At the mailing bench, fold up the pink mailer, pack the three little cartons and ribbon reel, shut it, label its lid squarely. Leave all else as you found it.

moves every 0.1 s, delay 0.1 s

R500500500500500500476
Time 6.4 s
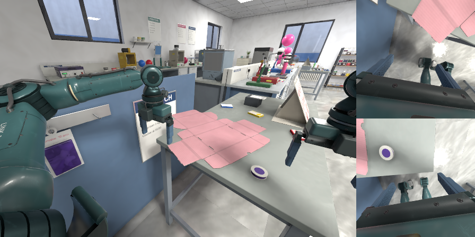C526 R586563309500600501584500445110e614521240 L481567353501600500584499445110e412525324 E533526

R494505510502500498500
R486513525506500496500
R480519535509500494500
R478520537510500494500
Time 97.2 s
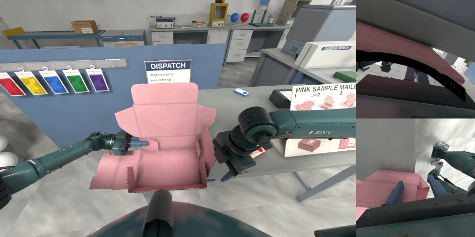C542 R532601305482598506536512407064e616541291 L469612341600505504495509599007e393577274 E494542

R497488500
R499496500
hold
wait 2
R500500501
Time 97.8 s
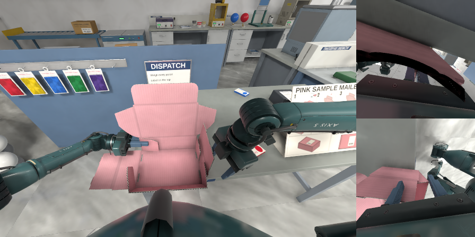C542 R531597305482598506536512407064e616538292 L469612341600505504495509599007e393577274 E494542

hold
R500501501
R500501501
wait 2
R498492501500499499522
R496485501500498499500
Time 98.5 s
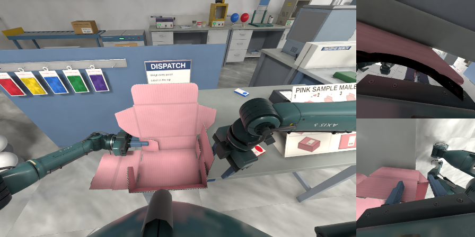C542 R532597305482598506536512407064e616538292 L469612341600505505495509599007e393577274 E494542

R492487499500497498500
R488492497500496497536
R484497495501497495500
R484501494502500492500
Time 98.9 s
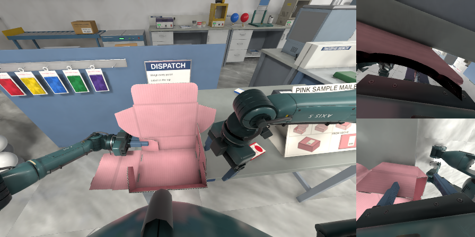C542 R528592304486599505541510409095e611535296 L469612341600504505495509599007e393577274 E494542

R483505493504503490500 L499504499502500501500
R483509493506505489500 L499504498504500501500
R482514493510510491500e450494527 L499504498505500501500
R482518494514514494500e450500524 L499504499504499501500
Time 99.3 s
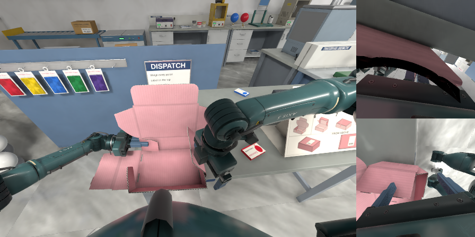C542 R521594301500599511538510408108e595533308 L469612340600504504496507600007e393578273 E494542

R484520496515514497500e453507519 L499504499
R486521498514512500500
R490522499512509501500
R493520500509505501460
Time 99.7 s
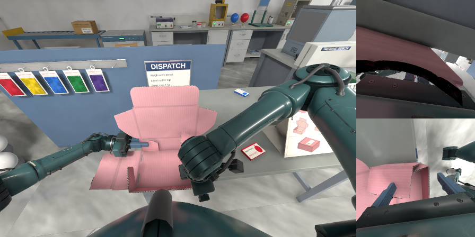C542 R514603300509594533518531407109e575535317 L469613340600504504495503600007e393578273 E494542

R497513503504502501460
R498508505500500501460
R500506504496499500460
R500506503495499500460
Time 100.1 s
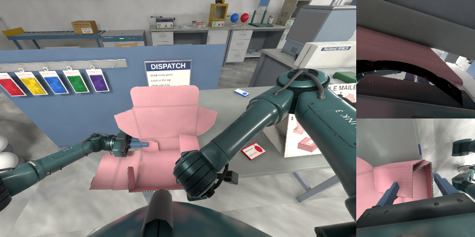C542 R512606302508590543513541410089e569538318 L469613340600504505495504600007e393578273 E494542

R500504505496499500464
R500502507
R500500507
R500499507
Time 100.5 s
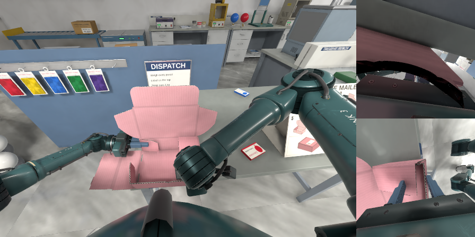C542 R512606304507592539515538409050e571538318 L469612340600504505495503600007e393578273 E494542

R500499507499500501500
R499500508498499502500
R499505505492497502500
R501510503485495502500
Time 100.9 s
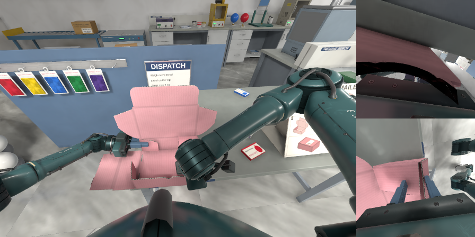C542 R511606306505593537515536408046e574538317 L469612340600504505495503600007e393578273 E494542

R502513501482494503497
R503512500483494503540
R504509498488494502540
R504505497495494501540
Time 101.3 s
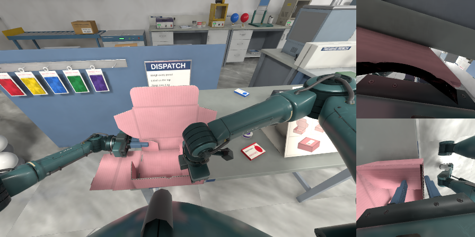C542 R512611306500599514522514404050e583540314 L469612340600504505495503600007e393578273 E494542

R504502496498494500533
R504502495499494499500
R504502495499494499500
R504502496499495499500
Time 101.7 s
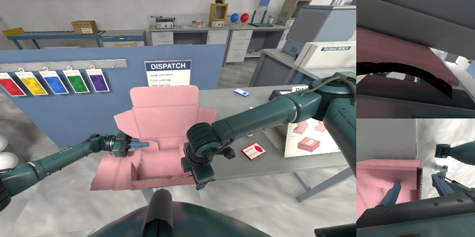C542 R514611304499599511531511406086e586540313 L469612340600504505495503600007e393578273 E494542

R503501498
R502501498
hold
hold
R503501497499497499500
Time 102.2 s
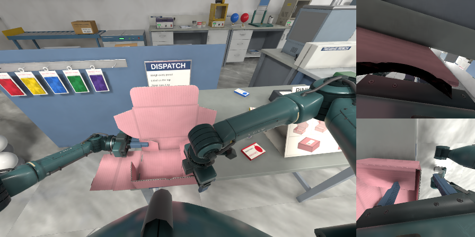C542 R514611303499599511535511407088e586540313 L469612340600504505495503600007e393578273 E494542

R504502496499493499500
R506502498500486498500
R508502502500480497500
R509502505501477497500e508491497
